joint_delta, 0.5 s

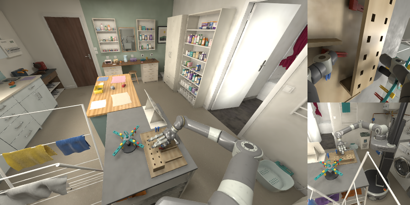R joints 46 89 77 98 -70 81 -109, 516 186 943, -39 56 -73, -42 60 68, 80, tips 0 -53 176, 30 122 159, 0 50 178, -30 123 159. Torso joints 851. Base. Camera 27 169 1737, 80 12 -58, 14 -99 0

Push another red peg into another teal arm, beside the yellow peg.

R488501499484501501495501t500500500i500503497m500500500r500502498 B500500500
